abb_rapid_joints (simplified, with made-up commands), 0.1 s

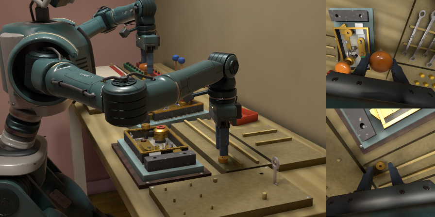R joints 81 57 -78 98 -94 95 -137, 472 -300 41, 0 0 -100, 5 100 0, 38. L joints 108 62 -87 126 -72 100 -102, 340 232 148, 0 0 -100, -20 98 0, 51. Torso joints 330. Base. Camera 201 -1373 460, 11 96 -27, 99 -13 -3
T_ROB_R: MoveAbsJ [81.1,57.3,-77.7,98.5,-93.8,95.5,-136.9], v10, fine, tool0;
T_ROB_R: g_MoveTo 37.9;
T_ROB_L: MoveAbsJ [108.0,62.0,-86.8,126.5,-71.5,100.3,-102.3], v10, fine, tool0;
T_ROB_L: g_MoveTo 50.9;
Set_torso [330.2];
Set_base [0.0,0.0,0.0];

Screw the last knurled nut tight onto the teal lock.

T_ROB_R: MoveAbsJ [80.3,57.1,-78.2,97.7,-94.4,94.4,-143.6], v80, fine, tool0;
T_ROB_L: MoveAbsJ [108.0,61.9,-86.8,126.4,-71.4,100.3,-102.3], v10, fine, tool0;
T_ROB_L: g_MoveTo 40.9;
